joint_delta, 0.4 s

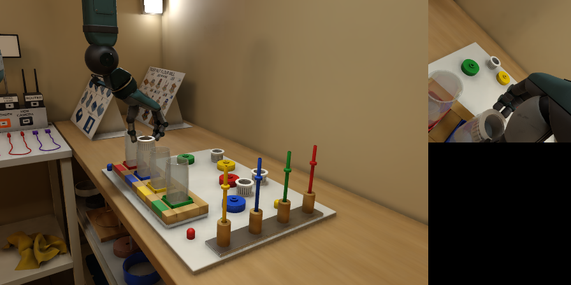R joints -3 45 136 -37 1, 464 35 160, -2 1 -100, 100 3 -2, 46, tips 15 15 125, 21 75 125, 4 75 125. Torso joints 829. Base. Camera 137 -797 418, 53 80 -30, 84 -55 2

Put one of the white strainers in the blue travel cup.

R500511504474499502t500498500i500502500m500502500 B500500500
